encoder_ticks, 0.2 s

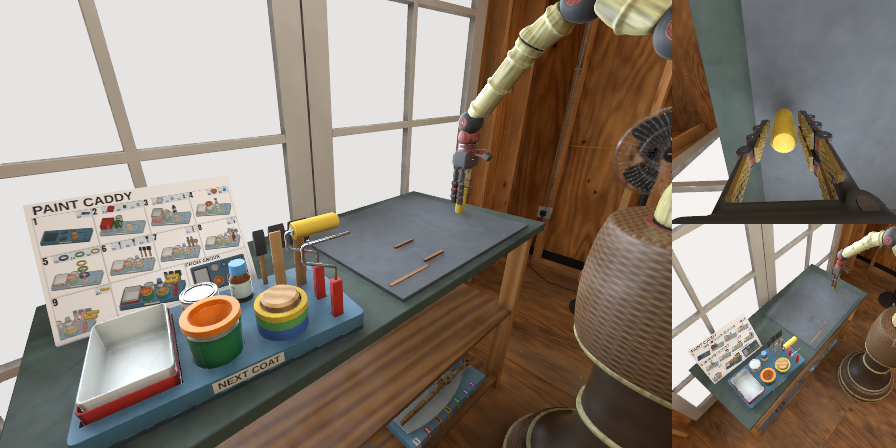R joints 11 32 20 88 0 39 -11, 643 -116 915, 0 0 -100, 0 100 0, 46. Torso joints 264. Base. Camera 46 945 1278, 74 -55 -38, -61 -79 -4
2172,2417,2273,3053,2052,2492,1921,46,264,0,0,2048

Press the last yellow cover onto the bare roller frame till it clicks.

2172,2428,2253,3064,2052,2490,1921,6,264,0,0,2048
